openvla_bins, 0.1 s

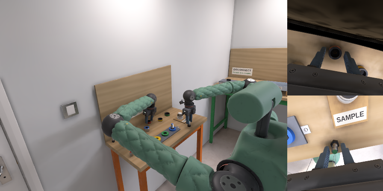R 348 198 1248, 9 94 33, 73 -29 62, 31. L 44 209 1354, -6 88 47, 73 -28 62, 50. Base. Camera 673, -9 -94 -33

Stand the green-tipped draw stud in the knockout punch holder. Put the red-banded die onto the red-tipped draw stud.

128 130 128 128 128 128 73 128 129 128 128 128 128 116 128 128 128
